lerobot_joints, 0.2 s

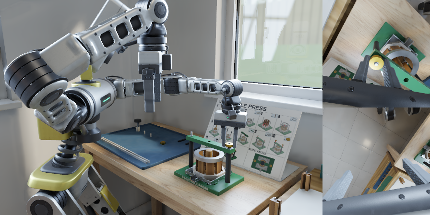R joints 147 62 -107 104 -55 115 -134, 330 -301 404, 0 0 -100, 0 100 0, 110. L joints 95 3 -91 48 -86 93 -63, 565 31 178, 0 0 -100, -95 31 0, 29. Torso joints 346. Base. Camera 421 -934 535, -11 97 -22, 99 11 -2
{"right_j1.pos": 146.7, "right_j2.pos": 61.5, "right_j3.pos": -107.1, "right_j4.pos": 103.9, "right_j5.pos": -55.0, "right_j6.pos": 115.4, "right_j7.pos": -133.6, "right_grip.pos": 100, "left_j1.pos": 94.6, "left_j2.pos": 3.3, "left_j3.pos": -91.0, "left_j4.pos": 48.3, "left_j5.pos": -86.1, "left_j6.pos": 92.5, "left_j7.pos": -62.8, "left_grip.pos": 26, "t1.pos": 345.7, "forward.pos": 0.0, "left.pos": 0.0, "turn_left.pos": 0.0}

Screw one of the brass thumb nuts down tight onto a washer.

{"right_j1.pos": 146.7, "right_j2.pos": 61.5, "right_j3.pos": -107.1, "right_j4.pos": 103.9, "right_j5.pos": -55.1, "right_j6.pos": 115.4, "right_j7.pos": -133.6, "right_grip.pos": 100, "left_j1.pos": 94.3, "left_j2.pos": 3.3, "left_j3.pos": -90.3, "left_j4.pos": 48.2, "left_j5.pos": -86.3, "left_j6.pos": 92.5, "left_j7.pos": -89.8, "left_grip.pos": 0, "t1.pos": 345.7, "forward.pos": -0.1, "left.pos": 0.0, "turn_left.pos": 0.0}
